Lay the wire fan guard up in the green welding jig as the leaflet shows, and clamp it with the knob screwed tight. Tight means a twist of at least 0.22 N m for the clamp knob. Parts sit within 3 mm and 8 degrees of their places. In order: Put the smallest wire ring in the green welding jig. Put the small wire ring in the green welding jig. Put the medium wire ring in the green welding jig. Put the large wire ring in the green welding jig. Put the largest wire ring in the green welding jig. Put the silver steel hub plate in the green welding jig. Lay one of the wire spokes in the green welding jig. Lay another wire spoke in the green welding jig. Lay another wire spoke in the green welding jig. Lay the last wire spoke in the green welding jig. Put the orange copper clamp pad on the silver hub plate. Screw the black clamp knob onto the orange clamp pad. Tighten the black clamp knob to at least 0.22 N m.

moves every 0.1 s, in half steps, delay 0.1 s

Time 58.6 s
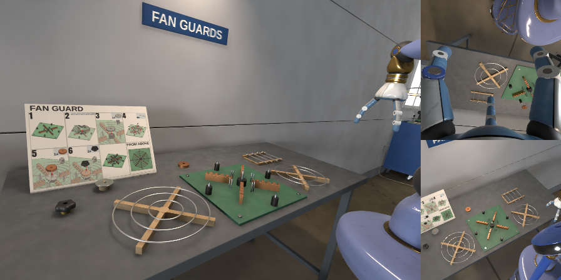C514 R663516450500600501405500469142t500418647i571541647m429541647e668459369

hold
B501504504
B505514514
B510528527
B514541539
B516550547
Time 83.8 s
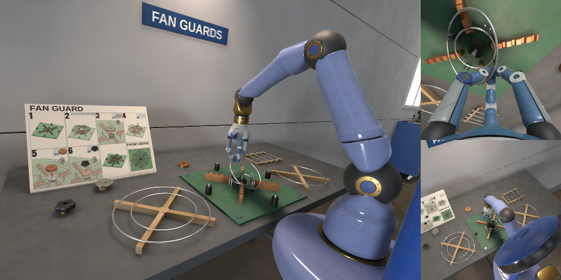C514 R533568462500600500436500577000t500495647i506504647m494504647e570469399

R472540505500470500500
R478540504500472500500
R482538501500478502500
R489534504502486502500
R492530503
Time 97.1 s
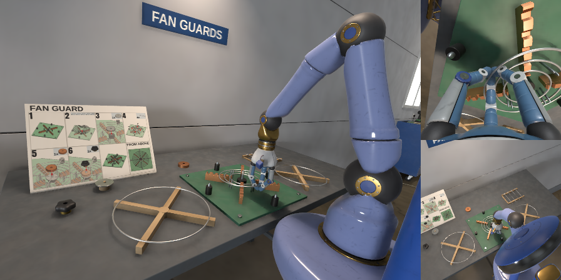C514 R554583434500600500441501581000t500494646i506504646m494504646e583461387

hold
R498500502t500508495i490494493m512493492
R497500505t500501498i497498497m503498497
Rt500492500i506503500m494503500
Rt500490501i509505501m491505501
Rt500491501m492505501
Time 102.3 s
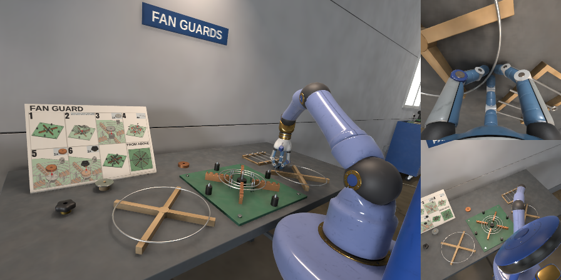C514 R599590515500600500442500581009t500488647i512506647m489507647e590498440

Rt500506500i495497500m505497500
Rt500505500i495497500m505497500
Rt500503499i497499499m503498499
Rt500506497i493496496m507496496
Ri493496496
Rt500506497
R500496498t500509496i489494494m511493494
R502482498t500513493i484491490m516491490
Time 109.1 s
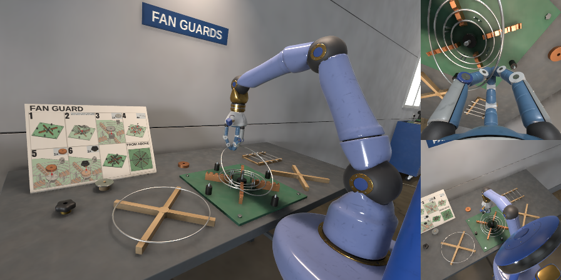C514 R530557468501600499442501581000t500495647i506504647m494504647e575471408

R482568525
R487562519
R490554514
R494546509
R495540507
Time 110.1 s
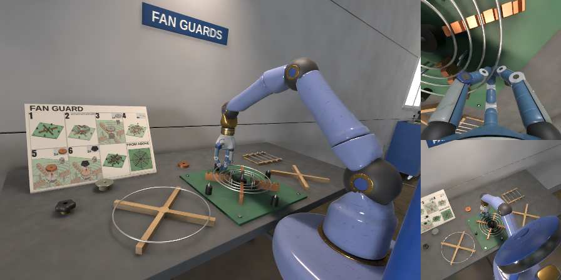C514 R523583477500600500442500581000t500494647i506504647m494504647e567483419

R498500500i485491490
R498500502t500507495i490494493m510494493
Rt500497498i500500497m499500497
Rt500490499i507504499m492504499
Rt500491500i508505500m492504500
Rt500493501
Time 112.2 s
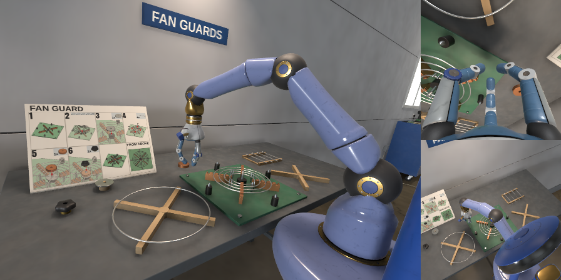C514 R485570448500600500442500581025t500480647i518510647m482510647e552483406

R411500431
R411500431
R413504432
R420518437
R429534443
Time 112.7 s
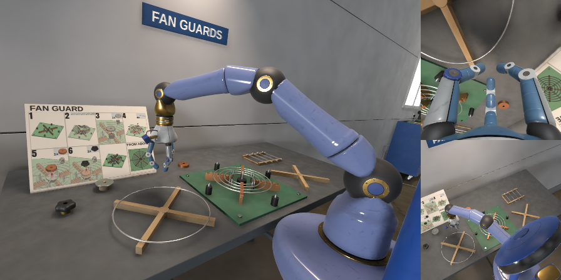C514 R464570431500600500442501581025t500480647i518510647m482510647e538494400

R451542462
R474540480
R491524494
hold
hold
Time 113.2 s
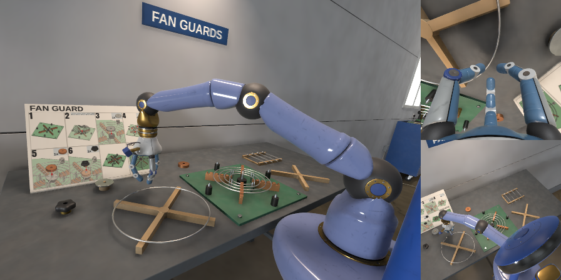C514 R453579422500600500442500581025t500480647i518510647m482510647e529505397

hold
hold
R502512500
R502528500502498500500
R502538500
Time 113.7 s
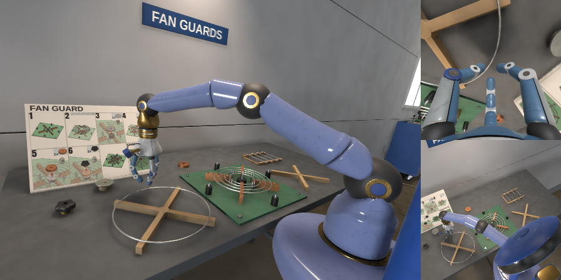C514 R453581422500600500442500581025t500480647i518510647m482510647e530505397

R502540500
R500536500
R500530500
R500518500
hold
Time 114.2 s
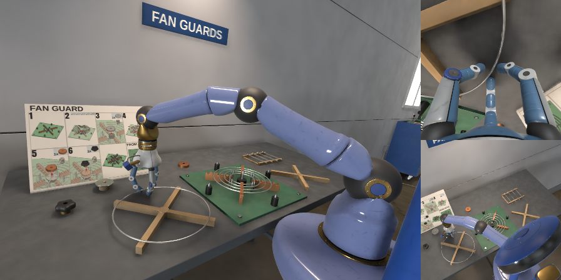C514 R453589422500600500441500581025t500480647i518510647m482510647e528507397

hold
R500498500t500503500i498499500m503499500
Rt500505500i496497500m505498500
Rt500505500
Rt500505500i496497500m505497500
Rt500505500i495498500m505497500
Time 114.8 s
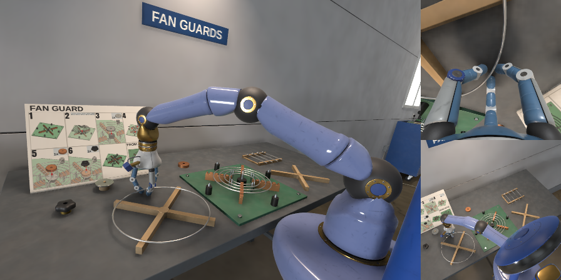C514 R453590422500600500441500581017t500484647i515508647m486508647e528508397

Rt500505500i495498500m505497500
Rt500505500i495498500m505497500
Rt500505500i495497500m505497500
Rt500505500i495497500m505497500
Rt500505500i495497500
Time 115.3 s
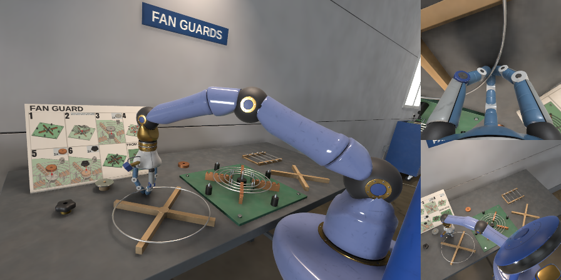C514 R453590422500600500441500581002t500491647i508505647m492505647e528508397

Rt500504498i495497497m506496497
Rt500506497i493496496m508495496
Ri494496496m507496496
Ri494496497m507496496
Rm507496496
R500496500
R502480498
R503458495
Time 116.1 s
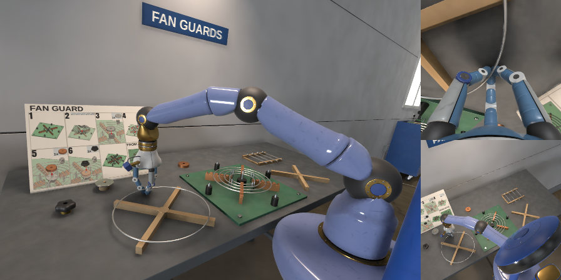C514 R453590422500600500441500581000t500493647i507504648m494504648e528507397

R508430488t500508497i491495495m509495495
R511410484t500512494i486492491m514492491
R518396476t500513493i484491490m517490489
R525396469
R530398460
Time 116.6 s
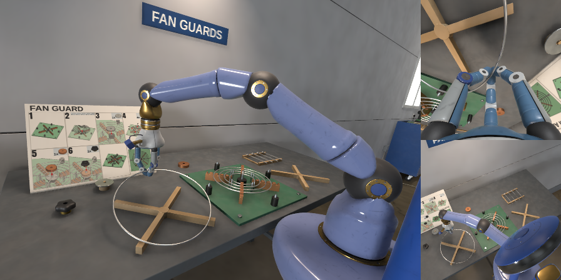C514 R456569418499600501441499581000t500495647i506504647m495504648e533497394

R534404453
R539410444
R544414439
R549422434
R552430428
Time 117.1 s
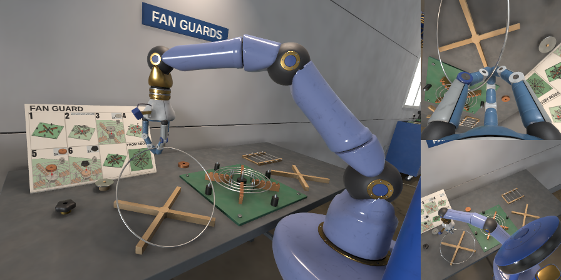C514 R466545404499600501441499581000t500495647i506504647m495504648e544481386

R555438423i486491491m515491490
R557446419t500511494
R560454416
R562464414
R566472411
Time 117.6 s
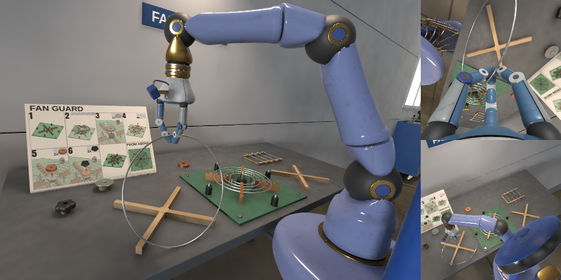C514 R481531384499600501441499581000t500494647i506504647m494504648e561468377

R564476414
R546462437
R526444463
R517428491t500512493i484491490m516490489
R520424511
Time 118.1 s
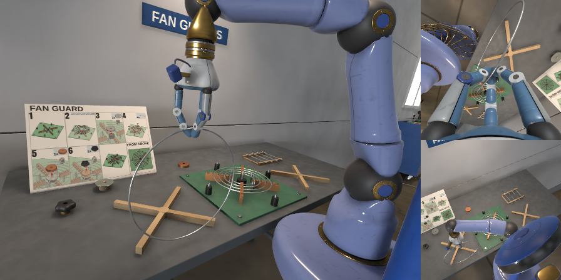C514 R493520367499600500441499581000t500494647i506504647m495504648e574462371

R543442537
R568468561
R582488573
R585498576
R585502576
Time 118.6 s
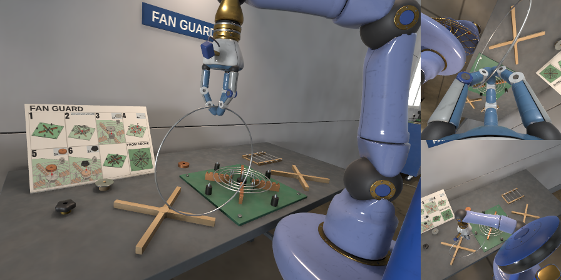C514 R508510380499600500441500581000t500494647i506504647m494503648e586459371

R585502576
R585502576
R585502576
R585502576
R585502576
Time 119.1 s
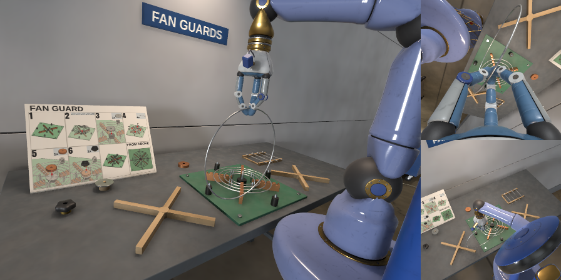C514 R530510400499600500441500581000t500494647i506504647m494504648e603458368

R587502578
R585502576
R582502575
R577502570
R561502556e509500506
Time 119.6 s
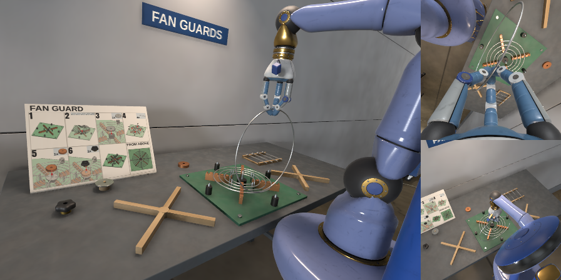C514 R552511420499600500441499581000t500494647i506504647m494504648e611458365

R541502539
R520502523
R508500509
hold
hold
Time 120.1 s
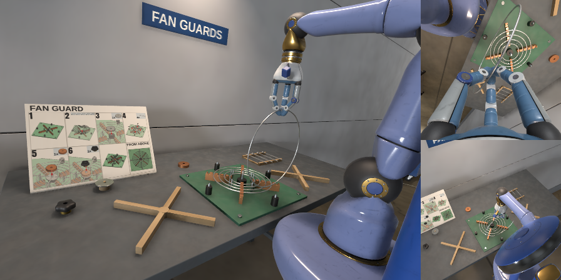C514 R560511427500600501441499581000t500494647i506504647m494504648e612458365

hold
R500516500
R500534500
R500544500
R499548504
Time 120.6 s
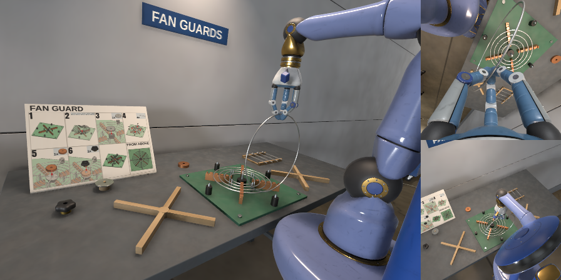C514 R560516427500600501441500581000t500494647i506504647m494504648e612458365

R491544516
R479536532
R463526553
R449518570
R443520577i485491490
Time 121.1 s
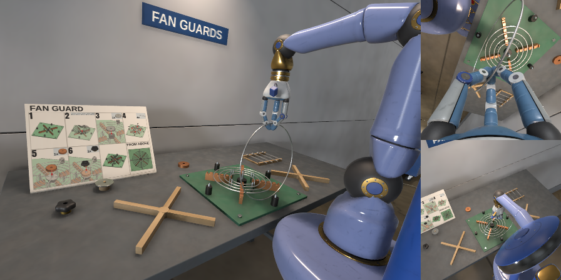C514 R554526435500600500441500581000t500494647i506504647m494504648e605457370

R443526579500500502500
R446534576
R448540574
R449548570
R451554568
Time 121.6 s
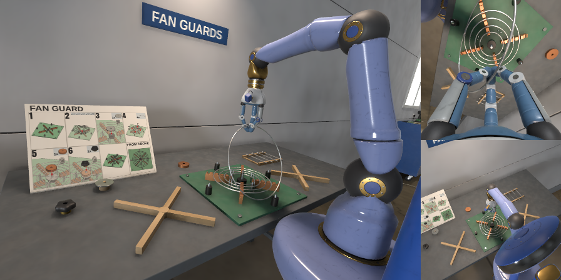C514 R540534455500600500441501581000t500494647i506504647m494504648e583461385

R453560565t500506497i492495495m509495495
R456564561t500504498i495497497m506496497
R461570556m506497497
R462576551
R467578542
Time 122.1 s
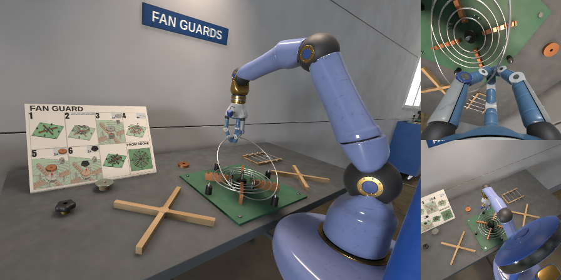C514 R528551471501600500441501581000t500494647i507504648m494504648e567471400

R472576535t500504497
R479572528
R484568523
R489558516m506497496
R492550512e480524514
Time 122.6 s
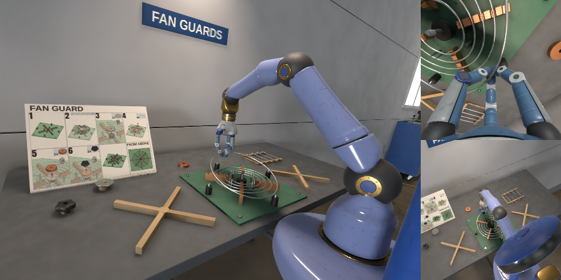C514 R522570479500600500441500581000t500493647i507504648m494504648e558481410

R493544507
R495542505t500508496i490494493m511494493
R497536507t500512494i485491490m516491490
R497532505t500513494i485491490
R496518503m516491490
